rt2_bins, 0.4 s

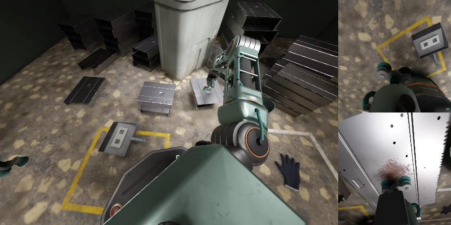R 426 -713 147, 0 -1 -100, -56 -83 1, 0. L 481 320 395, 0 0 -100, 0 -100 0, 40. Camera 105 -45 812, 43 -35 -83, -63 -78 0

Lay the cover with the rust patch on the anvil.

0 128 128 100 129 127 128 255 128 128 128 128 128 128 0
